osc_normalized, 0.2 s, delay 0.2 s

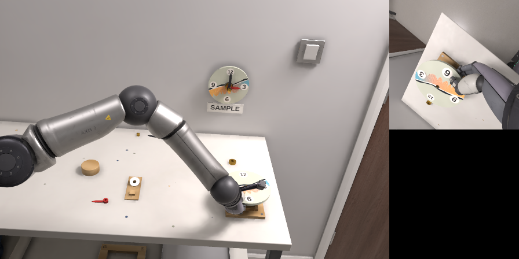R 139 -728 88, 82 -53 -22, -27 -1 -96, 0, tips 18 50 95, 21 64 106, 5 62 106, -8 34 55. Base. Camera -615 -349 830, 81 -24 -54, -24 -97 6

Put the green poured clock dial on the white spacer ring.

[-0.005, 0.003, -0.008, 0.000, 0.000, 0.000, 1.00, 0.000, 0.000, 0.000, 0.000, 0.000, 0.000, 0.000, 0.000, 0.000, 0.000, 0.000, 0.000, 0.000, 0.000, 0.000]
